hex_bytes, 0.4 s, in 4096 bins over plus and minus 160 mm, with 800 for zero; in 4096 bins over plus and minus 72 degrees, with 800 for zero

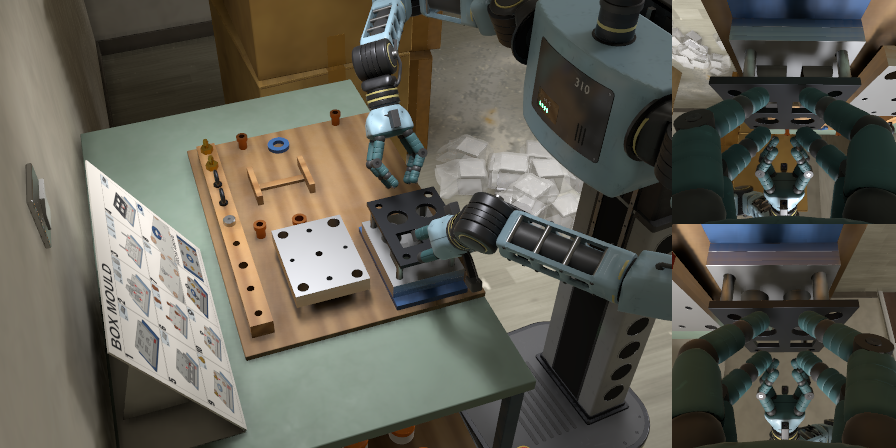R 87 900 1083, 19 77 -61, 95 0 30, 21, tips 18 -19 131, 19 19 131, -19 19 131, -19 -19 131. L 141 901 914, -18 77 61, -96 1 -29, 22, tips 19 19 131, 19 -19 131, -19 -19 131, -19 18 131. Base. Camera 1037, -2 68 73, 100 4 0

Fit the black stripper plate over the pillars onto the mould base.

84F7FE8657FB8007FBD0080080080080080080080080080080080080084B806860800800800CD0800800800800800800800800800800800800800800800
